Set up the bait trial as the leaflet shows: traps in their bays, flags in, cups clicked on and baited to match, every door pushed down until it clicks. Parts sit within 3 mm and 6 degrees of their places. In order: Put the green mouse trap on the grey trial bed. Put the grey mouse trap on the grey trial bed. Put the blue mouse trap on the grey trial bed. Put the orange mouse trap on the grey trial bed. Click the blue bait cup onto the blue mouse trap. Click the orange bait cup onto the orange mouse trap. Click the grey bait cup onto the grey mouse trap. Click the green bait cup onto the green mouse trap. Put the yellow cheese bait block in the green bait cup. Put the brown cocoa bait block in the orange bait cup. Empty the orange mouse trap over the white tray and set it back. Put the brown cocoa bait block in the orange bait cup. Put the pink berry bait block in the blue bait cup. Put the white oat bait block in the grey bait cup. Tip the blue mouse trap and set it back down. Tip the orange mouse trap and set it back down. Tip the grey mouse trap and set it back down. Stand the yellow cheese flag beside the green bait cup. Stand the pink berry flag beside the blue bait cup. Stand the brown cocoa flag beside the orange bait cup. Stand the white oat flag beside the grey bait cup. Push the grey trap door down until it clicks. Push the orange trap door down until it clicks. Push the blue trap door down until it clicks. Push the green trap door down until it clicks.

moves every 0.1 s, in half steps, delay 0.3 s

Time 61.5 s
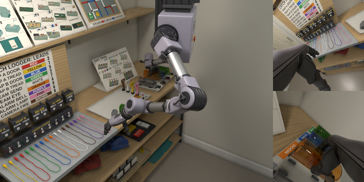C529 R528743772501600500545500589049t515512625i523577625m505577625r487576622l466574609e576666700 L468712525500600500596500472096t515512623i526395624m505394625r484394622l460398603e552632474

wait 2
R500514502
R500528502502502500500
R500530500
R500524500
R500518502500500500500
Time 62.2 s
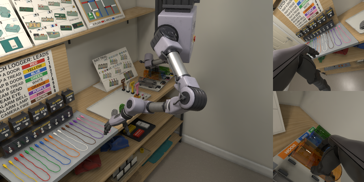C529 R528745772501600500545500589049t515512625i523577625m505577625r487576622l466574609e574667699 L468712525500600500596500472096t515512623i526395624m505394625r484394622l460398603e552632474

R500514500
R500508500
hold
hold
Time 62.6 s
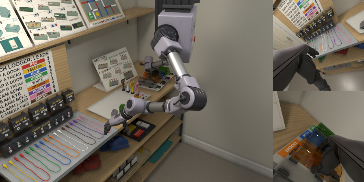C529 R528750772501600500546499589049t515512625i523577625m505577625r487576622l466574609e571669697 L468712525500600500596500472096t515512623i526395624m505394625r484394622l460398603e552632474

hold
R500502500t500513498i500493499m500496499l499499500
R500504500t500504500i500498500m500499500r500499500
R500502500t500499500i500501500m500501500r500501500l500501500
R500496500
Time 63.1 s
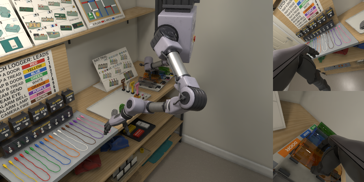C529 R528751772501600501546499589049t515512625i523577625m505577625r487576622l466574609e570669697 L468712525500600500596500472096t515512623i526395624m505394625r484394622l460398603e552632474

R500484498i500501500m500501500r500501500l500502500
R500470500t500499500i500501500m500501500r500502500
R500454500t500497500i500503500m500503500r500503500l499503500
R498442498500496500500t500494500i501507500m500508500r499509500l499506500
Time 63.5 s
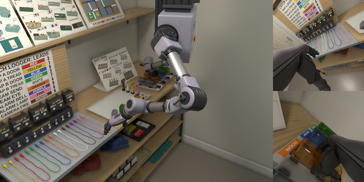C529 R528751772501600500546499589053t515511624i523579626m505578626r487577622l466575609e570669697 L468712525500600500596500472096t515512623i526395624m505394625r484394622l460398603e552632474

R491424482500486500500t500492500i501510500m500510500r499511500l498510500
R482416464500472498500t500491500i501511500m500512500r499512500l498511499
R472436442503456496500t500490500i501511500m500511500r499511500l498511498
R463466426503442496500t501490500i501511500m500511500r499511500l498509497
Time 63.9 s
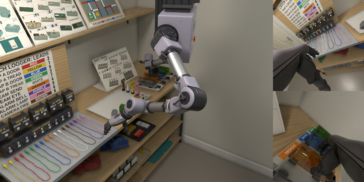C529 R528742772501600501545499589059t515508625i524582626m505581626r486581622l465578609e577666700 L468712525500600500596500472096t515512623i526395624m505394625r484394622l460398603e552632474

R460488413502436498500t501493500i501508500m500509500r499509500l498507498
R459494415504434499500l499505498
R459498415504436499500
R461500417504438499500l499503499
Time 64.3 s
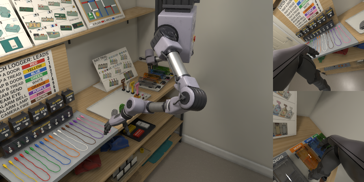C529 R523729761502600503518496598085t515496625i525596626m505596626r485596622l462592608e589662700 L468712525500600500596500472096t515512623i526395624m505394625r484394622l460398603e552632474

R461500417502436498500
R461498417502436498500
R461498417504436499500
R461500417504436499500
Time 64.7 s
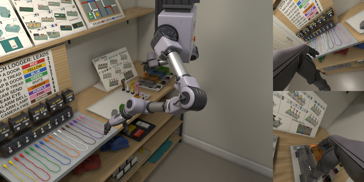C529 R514728744501600508473493596093t515492624i525601626m505601626r484601622l461597606e597664689 L468712525500600500596500472096t515512623i526395624m505394625r484394622l460398603e552632474

R461500415504434499500
R459498417502434498500
R459498415502436498500
R459498417504436499500
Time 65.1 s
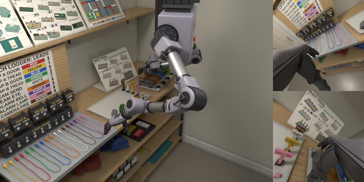C529 R507728727499599511434491574093t515492624i525601626m505601626r484601622l461598606e600667679 L468712525500600500596500472096t515512623i526395624m505394625r484394622l460398603e552632474

R459498417504436499500
R461498419502436498500
R459496417502434498500
R459498417502434498500
